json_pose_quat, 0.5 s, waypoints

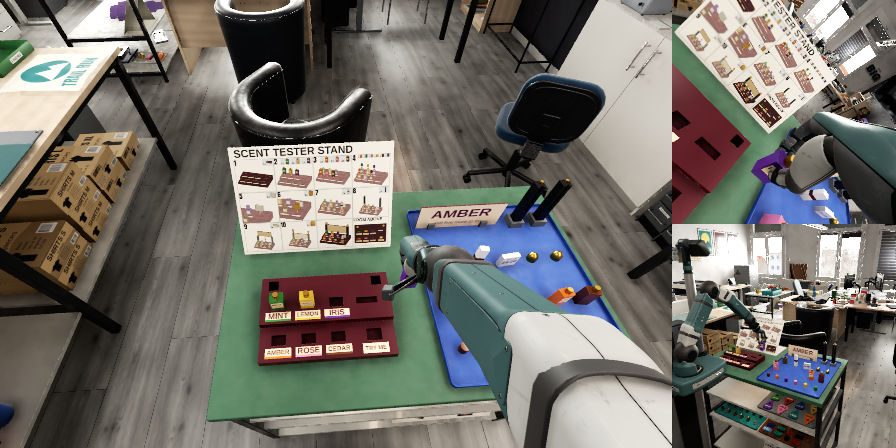R 118 566 175, 11 0 -99, -3 100 -1, 17, tips 14 31 124, 21 63 125, 4 64 125. Base. Head 87 53. Camera -56 248 776, 3 61 -80, 100 -5 0
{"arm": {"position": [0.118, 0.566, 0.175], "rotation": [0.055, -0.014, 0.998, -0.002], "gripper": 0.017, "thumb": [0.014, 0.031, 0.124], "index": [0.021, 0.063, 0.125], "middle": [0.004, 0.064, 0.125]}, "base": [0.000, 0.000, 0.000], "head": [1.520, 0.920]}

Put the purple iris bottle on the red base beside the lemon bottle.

{"arm": {"gripper": 0.002, "thumb": [0.017, 0.047, 0.119], "index": [0.020, 0.050, 0.121], "middle": [0.004, 0.058, 0.123]}, "base": [-0.116, 0.001, -0.011]}
